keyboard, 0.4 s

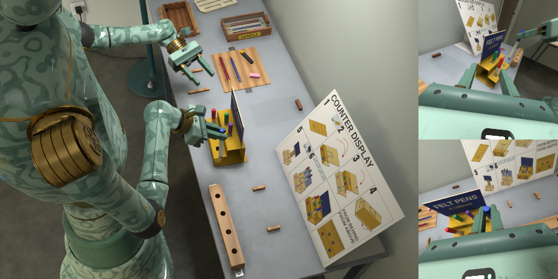R 37 1069 757, 82 57 11, 14 -1 -99, 12. L -17 1099 1005, 63 25 -73, -76 1 -65, 50. Base. Camera 1268, 0 82 57, 100 0 0

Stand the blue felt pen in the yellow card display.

R> a6 f12 w38 q1 x5
